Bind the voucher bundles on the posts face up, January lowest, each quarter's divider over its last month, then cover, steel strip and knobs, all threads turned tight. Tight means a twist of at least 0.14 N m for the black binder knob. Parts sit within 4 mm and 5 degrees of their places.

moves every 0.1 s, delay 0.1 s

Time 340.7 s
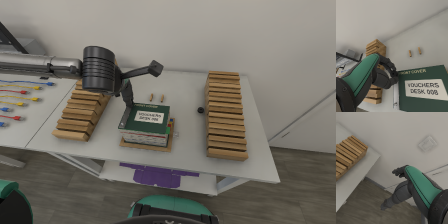C554 R615556299500600501514499599096t515488623i521606624m504606625r487607622l472604602e627538197 L468589324499600500517500401018t517470624i524437626m506437625r490459557l479460552e393523281 E508545

L500501499500553499500
L500501500500551499500
L500501500499548499500t500481493i498511496r500499499l500499499
L500500500499546499500
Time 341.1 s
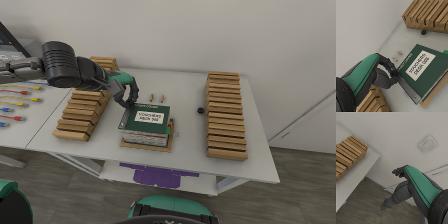C554 R615557299500600501514499599096t515488623i521606624m504606625r487607622l472604602e627538197 L468589324499600500446500416018t516470624i524437626m506437625r490458557l478459552e381530264 E508545

L500501500499546500500
L500500500500546500500
L500500500500548500500
L500500501499551500500
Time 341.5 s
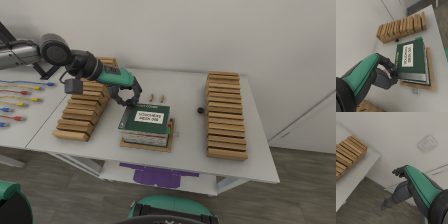C554 R615557299500600501514499599096t515488623i521606624m504606625r487607622l472604602e627538197 L467589324499600501406499466018t516470624i524437625m506437625r490457556l478458551e380531264 E508545

L500500501499554500500
L501500501499555499500e526495538
L501500501499555500500
L501500501499554500500e535494538
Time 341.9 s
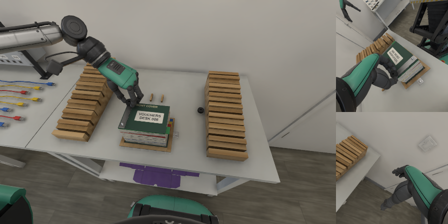C554 R615556299500600501514499599096t515488623i521606624m504606625r487607622l472604602e627538197 L468588325500600500409500541018t516470624i524437625m506437625r490457556l478458551e388529277 E508545

L501500501499554501500
L501499500500555501500t499481494
L501500500500555501500e537495527
L501499500500555501500e537489523
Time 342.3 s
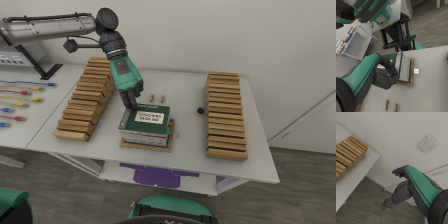C554 R615557299500600501514499599096t515488623i521606624m504606625r487607622l472604602e627538197 L468589325501600500464500593018t516470624i524437625m506438625r490457556l478458551e403528291 E508545

L501499501500555501500t499490498i499505499m500504499
L500499501500554501500t500500499i500500501m500500501e528495514
L500499500500554501500t500501500i500499500m500499500e523493510
L500499500500555501500t500502500m500499499e519482505
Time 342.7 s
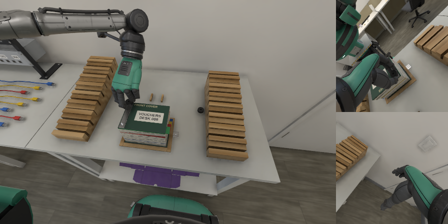C554 R615556299500600501514499599096t515488623i521606624m504606625r487607622l472604602e627538197 L468589324501600500539500592020t517471624i524435626m506436626r490457556l478458551e415525299 E508545

L500499500501532502500t500502500i500499499m500498499
L499499501501490502500t500503500i500498500m500497500
L499500501501458500500t500502500i500499500e491503497
L499501501501447500500m500499500
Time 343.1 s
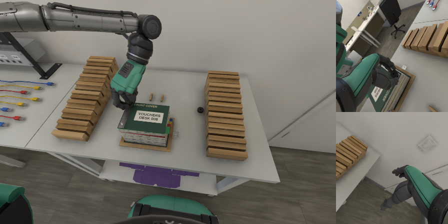C554 R615556299500600501514499599096t515488623i521606624m504606625r487607622l472604602e626538197 L468588324499600500556500583025t517473624i524433626m506433625r490457556l478458551e420521300 E508545

L499500500501446500500t499501500i500499499m500499500r500500503l500502504
L499500499500446500500
L499499500501446499500r500501504l500501503
L499500499501446499500r500500503l500500503e463505476
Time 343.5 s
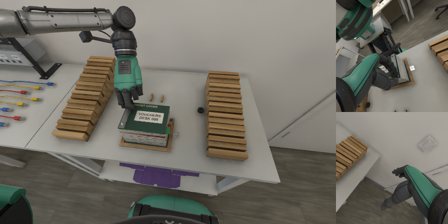C554 R615556299500600501514499599096t515488623i521606624m504606625r487607622l472604602e626538197 L468588324499600500482500598027t516474624i524432625m506432625r490458559l478460554e411524296 E508545

L499500499501446499500t499500500r500502505
L499500499501446499500l501500503e463502468
L499500499501446500500r500502503
L500500499501446500500r500500502e466502461
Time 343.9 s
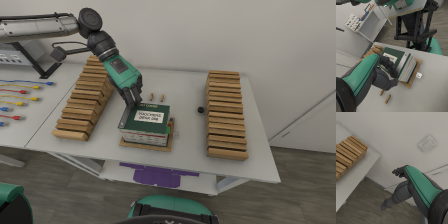C554 R615556299500600501514499599096t515488623i521606624m504606625r487607622l472604602e627538196 L468588324499600500418499558028t515474624i524432625m506432625r490460564l478460558e396525285 E508545

L500499499501446499500l500500501
L500499499501447499500
L500500498501450500500
L501499499502454500500l501501501
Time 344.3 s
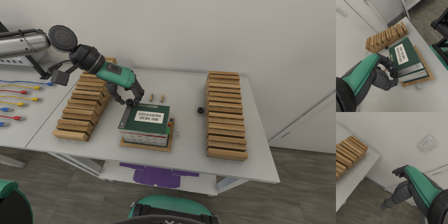C554 R615556299500600501514499599096t515488623i521606624m504606625r487607622l472604602e627538197 L467589325499600499401499485028t515475624i524432625m506432625r490460566l478460559e384528270 E508545

L501499499502456500500
L501499499501456500500
L501499499501455500500
Re501500500 L500500500501453500500e504502510
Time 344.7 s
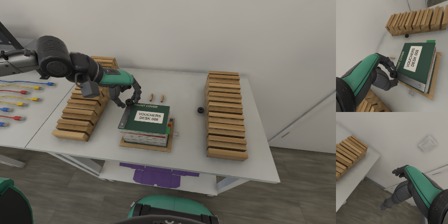C554 R615556299500600501514499599096t515488623i521606624m504606625r487607622l472604602e627538197 L468589324499600500430499429028t515475624i524432625m506432625r490460566l479461560e380530262 E508545

L500499500501450500500
L500500501501448500500
L501498501501447500500
L501500500501446501500t500496500i500503500m500504500
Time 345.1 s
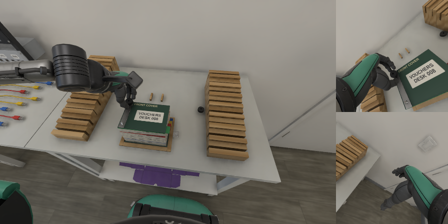C554 R615556299500600501514499599096t515488623i521606624m504606625r487607622l472604602e627537196 L468588324500600500493500400028t515475624i524432625m506432625r490460566l479461560e384528269 E508545

L500499501501445501500e545488549
L500499501500445501500t500496500i500504500m500504500
L500500500500446501500t500499500i500504500m500499500e547489536
L500500499500455502500t500501500e539481525
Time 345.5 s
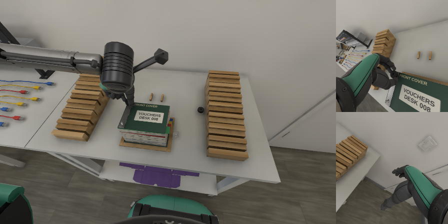C554 R615556299500600501514499599096t515488623i521606624m504606625r487607622l472604602e626538196 L468588324501600501565500424022t514472624i524435625m506435625r490460566l479461560e399524288 E508545

Re500500499 L500499500500475502500t501497499i499500500m500503499
L500499500499492501500t501489497i499503499m500507498r500500498l500499498
Lt502482495i499507498m500509497r500500497l500500497
Lt501487497i499506498m500506498r500500497l501500497
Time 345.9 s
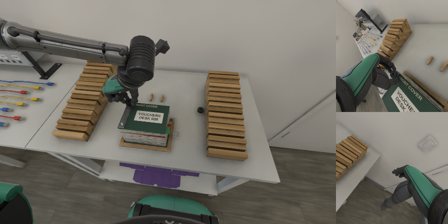C554 R615556299500600501514499599096t515488623i521606624m504606625r487607622l472604602e626538196 L468588324500600501586501448019t515470624i524436625m506436625r490460565l479461558e410520295 E508545

L499500499500510500500m500506498r500500497l501500497
L499500499499530500500r500500497e478495485
L499500499499547500500t501487496r500500497l500500498
L499500499499553500500t501485496m500507498r500500497l500500498
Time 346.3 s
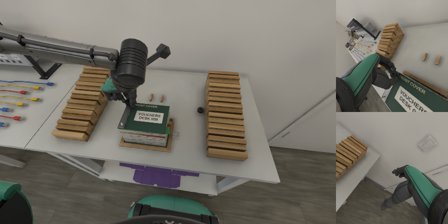C554 R615556299500600501514499599096t515488623i521606624m504606625r487607622l472604602e626538196 L468589324499600500568500427018t515470624i524437625m506437625r490460561l479461555e406520292 E508545

L499501499499554499500t500483495i499507498m500508497l500499498
L499501500499555499500t500482494i499509497r500499498l500499498e456516453
Re500502501 L500501500500555499500m500509496r500499498l500499498
L500501499500553499500
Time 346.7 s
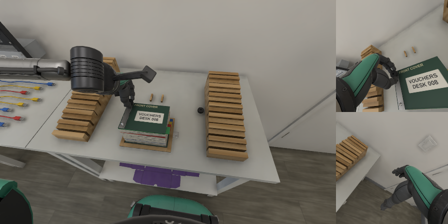C554 R615557299500600501514499599096t515488623i521606624m504606625r487607622l472604602e627538197 L468589324499600499498499400018t516469624i524437625m506437625r490459558l479460552e389524276 E508545

L500501500500551499500
L500501500499548499500i498508498r499499499l500499499e488507479
L500501500499545499500
L500501500500544499500
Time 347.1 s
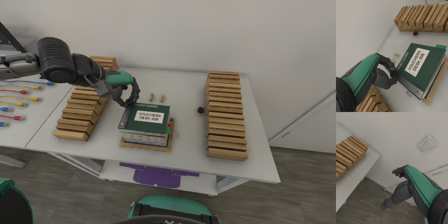C554 R615556299500600501514499599096t515488623i521606624m504606625r487607622l472604602e627538197 L468589324499600500433499426018t515469624i524437625m507436624r490459556l478459551e380530263 E508545

L500501501500544499500m499509497r500498499
L500501501499545499500
L500501501498549500500
L500501501499553500500
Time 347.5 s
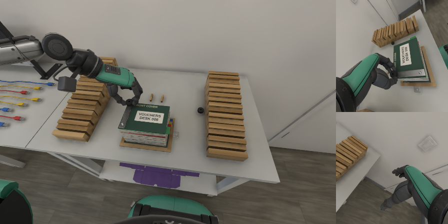C554 R615557299500600501514499599096t515488623i521606624m504606625r487607622l472604602e627538197 L467589325499600501402499480018t515469624i524437625m506437625r490457556l478458551e381530266 E508545

L501501501499554500500
L501500501499554500500
L501500501498555500500e534498539
L501501501498555500500
